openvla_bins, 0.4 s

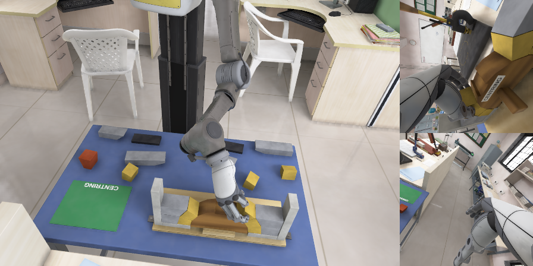R -659 -441 924, -4 75 66, -39 60 -70, 104, tips 9 -10 133, 25 112 135, 7 113 135, -11 113 131. L 119 212 801, 61 65 46, 11 -64 76, 42, tips 14 -20 134, 26 -79 135, 7 -79 135, -11 -46 60. Base. Camera 799, 4 -75 -66

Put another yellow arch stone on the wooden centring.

128 128 128 128 128 128 255 128 128 128 128 128 128 128 128 128 128 128 128 128 128 128 128 128 128 105 128 147 132 129 118 130 128 118 131 128 128 128 128 128 128
